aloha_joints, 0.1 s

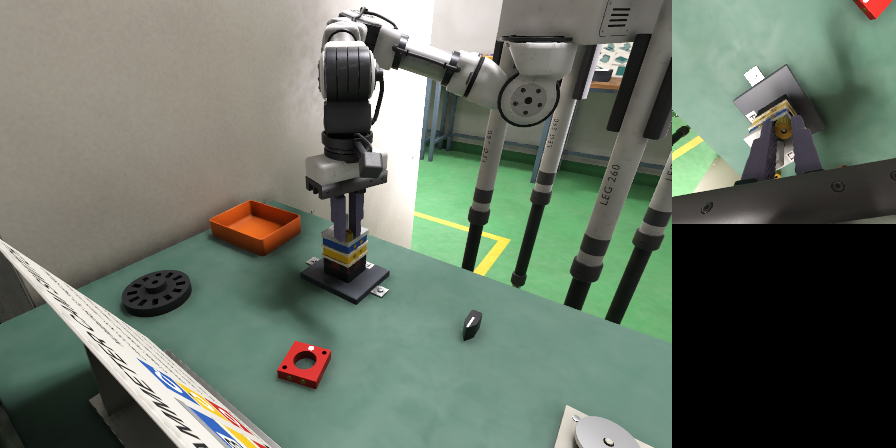R joints 48 107 -90 112 -74 84 149, 691 70 108, 0 0 -100, 100 5 0, 17. Torso joints 627. Base. Camera 945 510 390, -41 -78 -47, -88 48 -1
[0.840, 1.870, -1.577, 1.946, -1.290, 1.459, 2.605, 0.15, 0.627, 0.000, 0.000, 0.000]

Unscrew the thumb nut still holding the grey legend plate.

[0.839, 1.832, -1.549, 1.946, -1.317, 1.500, 2.137, 0.00, 0.627, 0.000, 0.000, 0.000]
